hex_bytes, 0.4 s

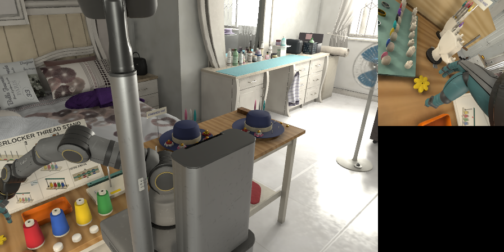R -690 697 786, 1 100 0, -100 1 1, 68, tips 12 -1 105, 20 79 106, 6 79 106. Base. Camera 784, -1 40 92, 100 2 0

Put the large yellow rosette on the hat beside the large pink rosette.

83083F8E37E88057E729D800800800800800800800800800800800800
